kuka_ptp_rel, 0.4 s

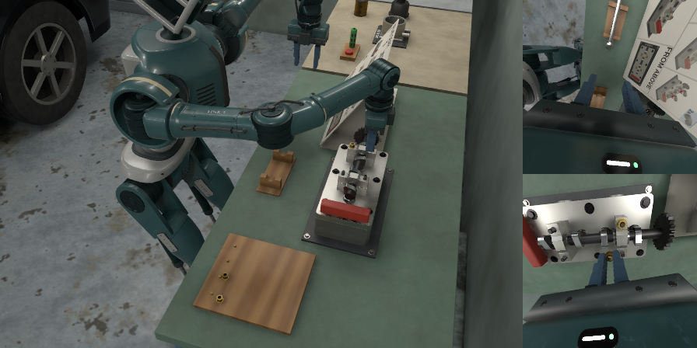R joints 96 1 -85 53 -88 98 -135, 554 11 1011, -1 0 -100, -14 99 0, 12. L joints 141 65 -116 128 -61 95 -30, 314 254 1082, -1 0 -100, 100 0 -1, 47. Torso joints 374. Base. Camera 616 -1061 1823, -24 71 -66, 95 32 0

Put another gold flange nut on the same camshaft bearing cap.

R: PTP_REL {A1 0.30, A2 -4.81, A3 -0.23, A4 -7.13, A5 -0.22, A6 -0.14, A7 -8.10}
R: GRIP(0.3)
